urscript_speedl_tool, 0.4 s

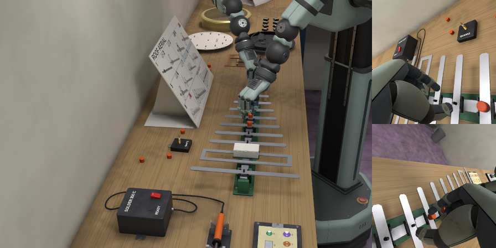R 202 715 1466, 0 100 0, 33 0 -95, 14, tips 12 21 104, 13 58 105, 6 37 62, -8 34 55. L 159 716 1260, 0 100 0, 83 0 56, 14, tips 13 -21 104, 13 -58 105, 5 -37 62, -8 -34 56. Base. Camera 1638, -2 51 86, 100 5 0

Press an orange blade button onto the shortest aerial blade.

speedl(in_tool([-0.001, 0.002, 0.001, 0.00, 0.00, 0.00]), a=5) # right
rq_move(212) # right
set_thumb([0.000, 0.000, 0.000]) # right
set_index([0.000, 0.000, 0.000]) # right
set_middle([0.000, 0.000, 0.000]) # right
set_ring([0.000, 0.000, 0.000]) # right
speedl(in_tool([-0.002, -0.002, 0.001, 0.00, 0.00, 0.00]), a=5) # left
rq_move(212) # left
set_thumb([0.000, 0.000, 0.000]) # left
set_index([0.000, 0.000, 0.000]) # left
set_middle([0.000, 0.000, 0.000]) # left
set_ring([0.000, 0.000, 0.000]) # left
set_base([0.066, 0.095, -0.387])
